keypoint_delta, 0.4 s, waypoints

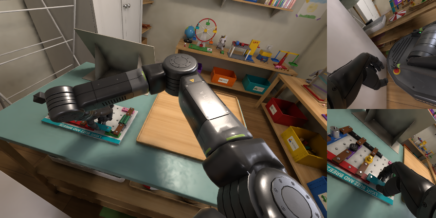R -193 437 357, 0 100 1, 24 -1 97, 15, tips 15 32 125, 24 61 125, 7 62 125, -10 43 56, -22 41 51. L -136 805 -315, 9 98 15, 21 13 -97, 31, tips 15 -23 124, 21 -70 126, 4 -70 125, -12 -71 122, -28 -73 109. Base. Head -45 34. Camera 1244, 9 66 74, 99 -14 0

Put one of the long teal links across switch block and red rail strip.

R500510501503499511496500484t502520493i498490497m499491496r500500500l500500500 L500500500499499505501500496t500500500i500500500m500500500l500499500 B500500500 E502499
